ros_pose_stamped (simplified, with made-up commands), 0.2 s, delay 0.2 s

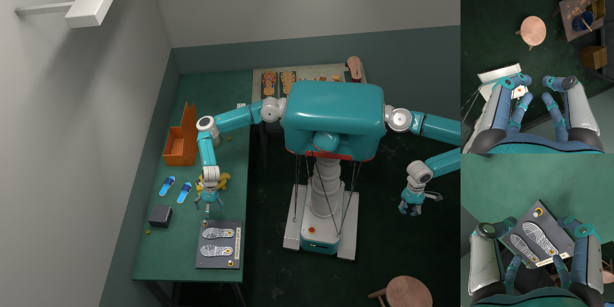R 473 -505 135, 30 -15 -94, -16 97 -20, 85, tips 0 -49 123, 49 0 123, 0 49 123, -49 0 123. L 359 346 189, 18 4 -98, 83 53 18, 28, tips 0 21 123, 21 0 123, 0 -20 123, -20 0 123. Base. Camera 1241 20 1598, -58 -27 -77, -25 96 -14
right_pose: {position: {x: 0.4731, y: -0.5047, z: 0.1346}, orientation: {x: -0.092, y: 0.981, z: -0.088, w: 0.145}}
right_gripper: {position: 0.0850}
right_thumb: {thumb_x: 0.0000, thumb_y: -0.0489, thumb_z: 0.1229}
right_index: {index_x: 0.0486, index_y: 0.0000, index_z: 0.1232}
right_middle: {middle_x: 0.0000, middle_y: 0.0495, middle_z: 0.1229}
right_ring: {ring_x: -0.0486, ring_y: 0.0000, ring_z: 0.1229}
left_pose: {position: {x: 0.3586, y: 0.3462, z: 0.1886}, orientation: {x: 0.480, y: 0.872, z: 0.061, w: 0.072}}
left_gripper: {position: 0.0275}
left_thumb: {thumb_x: 0.0000, thumb_y: 0.0205, thumb_z: 0.1228}
left_index: {index_x: 0.0213, index_y: 0.0000, index_z: 0.1234}
left_middle: {middle_x: 0.0000, middle_y: -0.0204, middle_z: 0.1226}
left_ring: {ring_x: -0.0203, ring_y: 0.0000, ring_z: 0.1227}
base: {forward: 0.0000, left: 0.0000, turn_left: 0.000}

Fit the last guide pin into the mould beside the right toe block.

finished: true
